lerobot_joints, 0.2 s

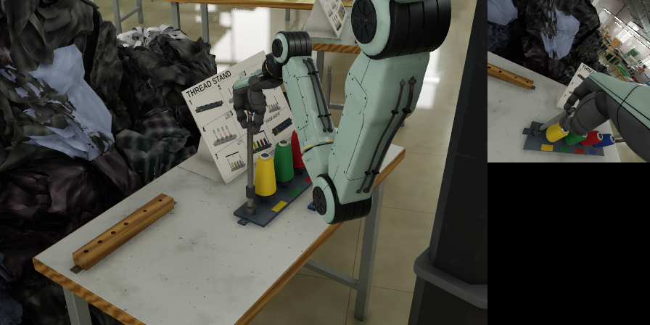R joints 27 11 125 11 -100 -12, 546 -172 1042, 1 0 -100, 99 -16 1, 9, tips 20 36 149, 24 73 150, 8 54 84, -14 50 75. Torso joints 728. Camera -336 761 1695, 60 -62 -51, -72 -69 -1
{"j1.pos": 26.8, "j2.pos": 11.1, "j3.pos": 125.1, "j4.pos": 10.8, "j5.pos": -99.8, "j6.pos": -12.5, "grip.pos": 7, "thumb_x.pos": 19.7, "thumb_y.pos": 35.6, "thumb_z.pos": 148.9, "index_x.pos": 24.3, "index_y.pos": 72.9, "index_z.pos": 150.2, "middle_x.pos": 8.3, "middle_y.pos": 53.7, "middle_z.pos": 83.7, "ring_x.pos": -13.5, "ring_y.pos": 50.3, "ring_z.pos": 75.2, "t1.pos": 728.2}

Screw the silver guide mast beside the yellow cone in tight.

{"j1.pos": 26.7, "j2.pos": 11.1, "j3.pos": 125.1, "j4.pos": 10.8, "j5.pos": -99.8, "j6.pos": -12.5, "grip.pos": 0, "thumb_x.pos": 6.5, "thumb_y.pos": 42.9, "thumb_z.pos": 148.9, "index_x.pos": 35.6, "index_y.pos": 66.3, "index_z.pos": 150.2, "middle_x.pos": 8.3, "middle_y.pos": 53.6, "middle_z.pos": 83.3, "ring_x.pos": -13.5, "ring_y.pos": 50.3, "ring_z.pos": 74.4, "t1.pos": 728.2}
